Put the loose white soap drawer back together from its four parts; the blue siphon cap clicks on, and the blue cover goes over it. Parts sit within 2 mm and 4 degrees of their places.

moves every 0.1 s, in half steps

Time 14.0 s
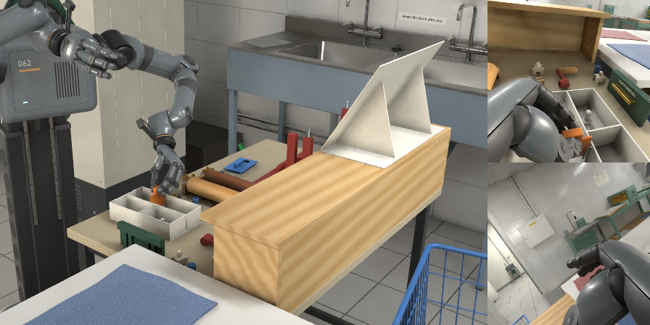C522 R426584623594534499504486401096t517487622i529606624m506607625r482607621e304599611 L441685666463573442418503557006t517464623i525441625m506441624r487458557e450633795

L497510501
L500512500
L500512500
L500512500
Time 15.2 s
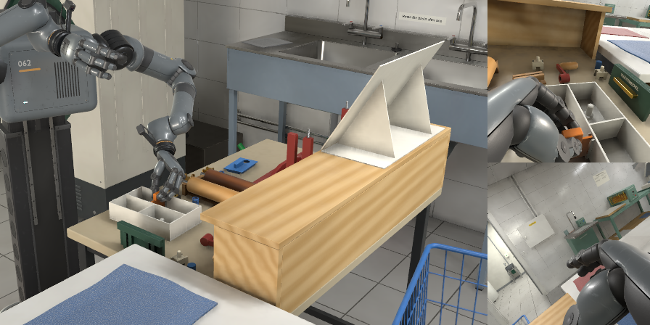C522 R426585623594534499504486401096t517487622i529606624m506607625r482607621e304599611 L441690666463573442418503557006t517464623i525441625m506441624r487458557e448637795

hold
hold
L500500500t502486496i499509497m500508497r500499500
Lt500497499i500502499m500502499r500499500
L499500502t500501500i500499500m500499500r500501500
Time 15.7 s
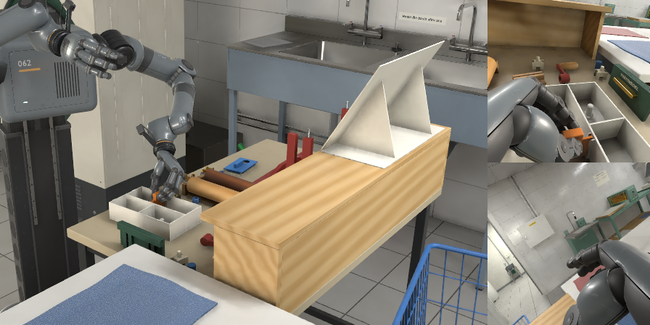C522 R426584623594534499504486401096t517487622i529606623m506607625r482607621e304599611 L441689666463573442418503557008t517465623i525441625m506441624r486457557e448637795

Lt500501500i500498500m500498500r500501500
Lt500501500i500498500m500498500
Lt500502500i500498500m500498500
Lt500503500i500498500m500497500
Li500498500m500498500
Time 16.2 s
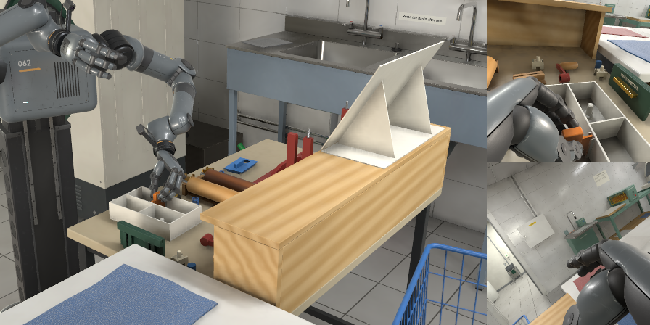C522 R426584623594534499504486401096t517487622i529606624m506607625r482607621e304599611 L441690666463573442418503557014t517468623i525437625m506437625r487459557e447636795

Lm500499500r500501505
Lt500501500
L500494500t500504500i500497500m500497500r500501505
L500480500r500500506
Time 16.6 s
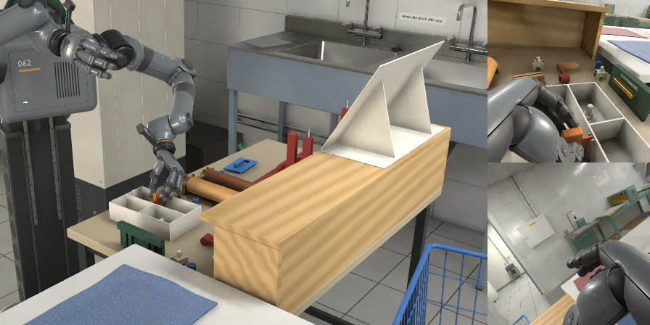C522 R426584623594534499504486401096t517487622i529606623m506607625r482607621e304599611 L441689666463573442418503557019t517471623i525435625m506435625r487460562e448636795

L501464498
L501452498
L498454499
L498474499
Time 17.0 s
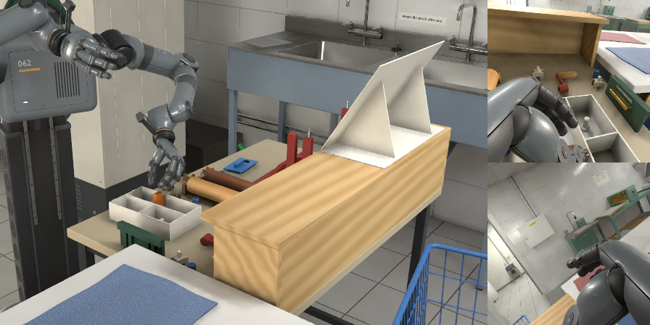C522 R426584623594534499504486401096t517487622i529606623m506607625r482607621e304599611 L441680666463573442418503557023t517473623i525434625m506434625r487460566e450632796

hold
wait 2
Lt500502501i500496501m500501499
Lt499512502i501486502m500511491
Lt500526501i503472501m500521474
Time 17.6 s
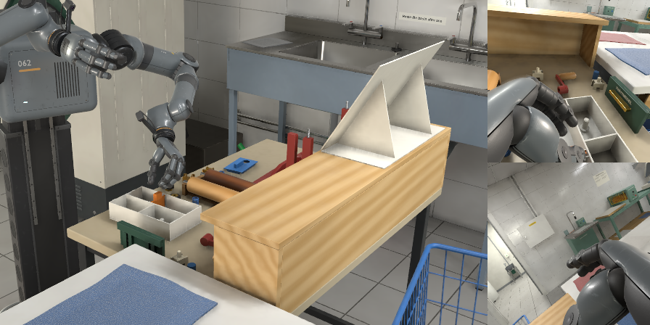C522 R426584623594534499504486401096t517487622i529606623m506607625r482607621e304599611 L441680666463573442418503557027t517476624i526429626m506436622r487460566e450631796

Lt500533499i503468499m500520460
Lt501529497i503476497m500511461
Li501487497m500503479
Lt500508498m500502493
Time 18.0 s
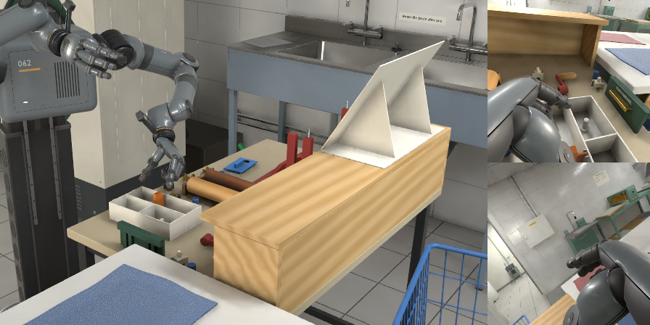C522 R426584623594534499504486401096t517487622i529606623m506607625r482607621e304599611 L441680666463573442418503557066t517510623i529399625m506456579r487460566e450631796

Lm500500496
hold
L506498487503498499500
L511496470505494498500t500499500i500501500
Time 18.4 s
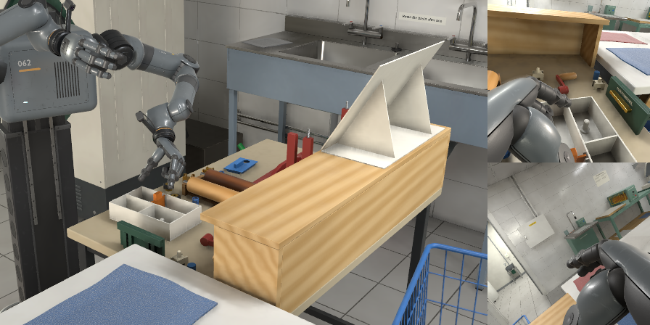C522 R426584623594534499504486401096t517487622i529606624m506607625r482607621e304599611 L442679665464574443417503556070t517513622i529397624m506456575r487460566e451632795

L517496451509490495500t500494502i499506501
L523496436513488495500t500489502i499511501
L529494423515484496500t500484501i499509499
L531492413516482494500t500487500e525564385
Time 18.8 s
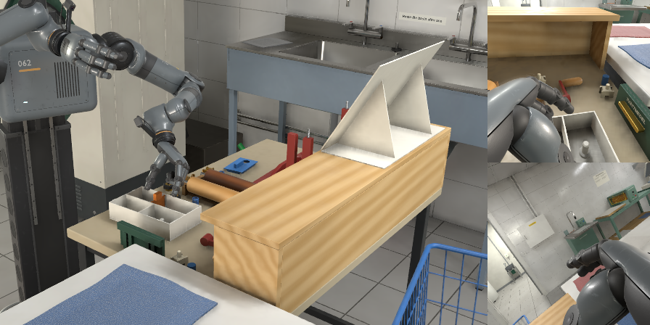C522 R426584623594534499504486401096t517487622i529606624m506607625r482607621e304599611 L447679650473580447412501547050t517499624i527410626m506456575r487460566e456644779

L531492407517482492500t500490500i500505499e519556373
L532492405518482494500t500490500i499509500e517538368
L534492406518482494500t500487500i499512500e514522367
L534494406518482494500i499511500e520494367
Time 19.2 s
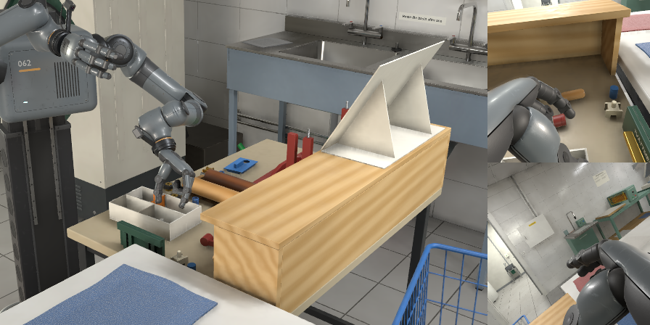C522 R426584623594534499504486401096t517487622i529606624m506607625r482607621e304599611 L455678630483588455406500535032t517486624i527420625m506456575r487460566e459653751

L532496405517482496500t500501500i500501500e530460369
L534496406517480496500t500495499i499507499m500500499r500500499e529438371
L536496406519480497500t500502500i500504500m500500501r500500501e517430373
L535498408516482498500t500497500e503426377
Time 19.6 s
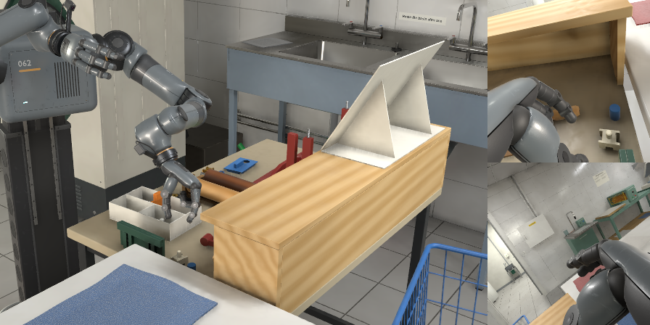C522 R426584623594534499504486401096t517487622i529606624m506607625r482607621e304599611 L462678609491594466402498522026t517484623i526426625m506456575r487460566e464642723

L532502414516484498500t500498500i500502500m500500501r500500501e488430386
L531506422513484499500t500487498i499511497m500500498r500500498e474440398
L525510432511486500500t500498500i500499500m500500499r500501500e466450412
L520514443509490499500i500497500r500501500e461460424
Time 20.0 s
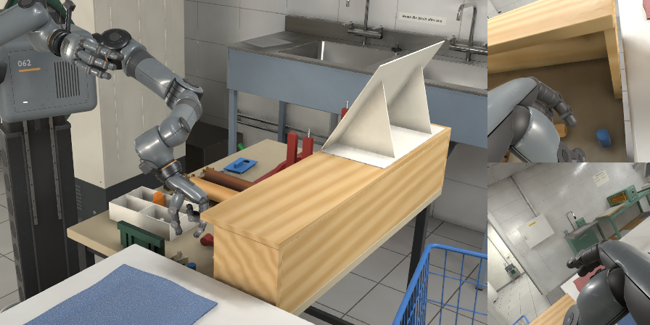C522 R426584623594534499504486401096t517487622i529606623m506607625r482607621e304599611 L468680593495597476401497511018t517477623i526431624m506456574r487460566e459628700

L515520461506492501500m500500501r500500501e465470444
L510522476503496499500e475480461
L505518489500498500500e487490479
Le496498494
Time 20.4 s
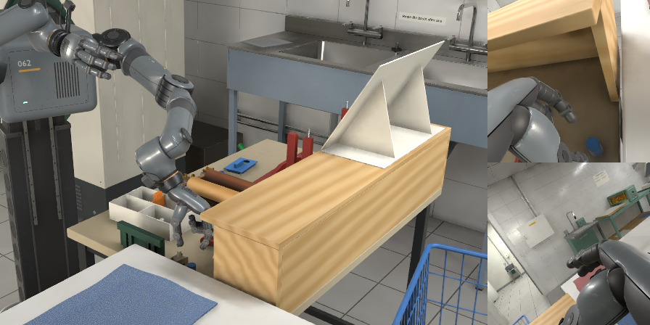C522 R426584623594534499504486401096t517487622i529606624m506607625r482607621e304599611 L470684589496597478400497507023t517481624i526426624m506456575r487460567e453623691

L500500500500500500500
hold
L500500500
L500514496
